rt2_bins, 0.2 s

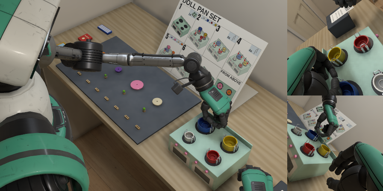R 538 -172 136, 21 46 -86, 36 79 50, 12, tips 15 33 124, 21 60 125, 4 61 125, -12 61 122, -28 63 109. L 571 57 113, 2 -7 -100, -47 88 -7, 0, tips 17 -38 106, 19 -52 108, 7 -43 71, -10 -40 63, -21 -39 57. Base. Camera 99 -584 1029, 24 66 -71, 94 -34 0

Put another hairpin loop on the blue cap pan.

0 128 128 128 128 128 128 223 128 128 128 128 128 128 128 128 128 128 128 128 128 128 128 127 128 125 129 129 129 255 128 128 128 128 128 128 128 128 128 128 128 128 128 128 128 128 128 128
